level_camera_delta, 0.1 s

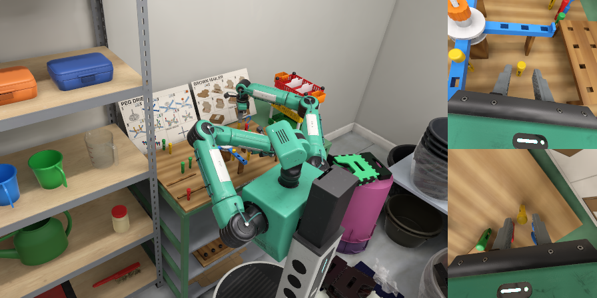R 170 1069 1741, 0 100 1, -6 -1 100, 34. L 226 1050 1425, -32 64 70, 91 0 42, 36. Base. Camera 1166, 4 60 80, 100 -7 0

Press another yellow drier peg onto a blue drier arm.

R500507500500500500500 L501499499 B500500500
